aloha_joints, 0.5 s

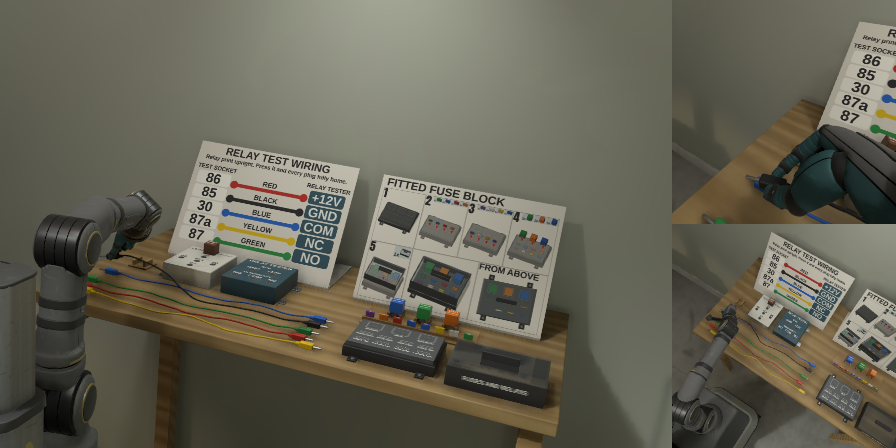R joints -14 -3 -4 103 36 39 -4, 493 179 58, 0 55 -84, 100 7 4, 2, tips 12 28 104, 14 47 105, 6 37 59. Torso joints 293. Base. Camera -913 -712 640, 93 26 -27, 30 -95 11
[-0.247, -0.045, -0.074, 1.796, 0.626, 0.683, -0.061, 0.02, 0.012, 0.028, 0.104, 0.014, 0.047, 0.105, 0.006, 0.037, 0.059, 0.293, 0.000, 0.000, 0.000]

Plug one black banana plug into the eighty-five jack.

[-0.227, 0.101, -0.073, 1.359, 0.076, 0.938, -0.143, 0.00, 0.015, 0.045, 0.098, 0.016, 0.031, 0.098, 0.006, 0.037, 0.055, 0.292, 0.000, 0.000, 0.000]
